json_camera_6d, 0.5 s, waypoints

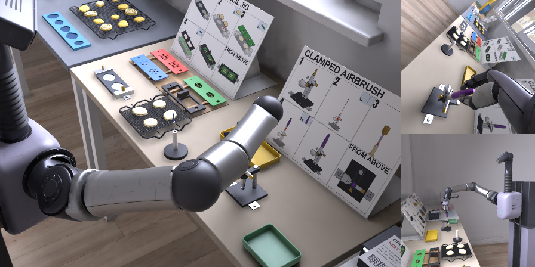R 110 41 1294, 1 81 59, -21 -58 79, 7, tips 11 30 104, 20 49 105, 4 50 105, -8 36 46. Base. Camera 972, -1 -80 -61
{"arm": {"position": [0.110, 0.041, 1.294], "rotation": [-0.977, 0.135, -0.165, -0.213, -0.576, 0.789], "gripper": 0.007, "thumb": [0.011, 0.030, 0.104], "index": [0.020, 0.049, 0.105], "middle": [0.004, 0.050, 0.105], "ring": [-0.008, 0.036, 0.046]}, "base": [0.000, 0.000, 0.000]}

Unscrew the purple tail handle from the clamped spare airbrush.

{"arm": {"position": [0.110, 0.040, 1.294], "rotation": [-0.496, 0.528, -0.689, -0.868, -0.294, 0.399], "gripper": 0.009, "thumb": [0.012, 0.027, 0.104], "index": [0.020, 0.051, 0.105], "middle": [0.004, 0.052, 0.105], "ring": [-0.008, 0.036, 0.046]}, "base": [0.000, 0.000, 0.000]}
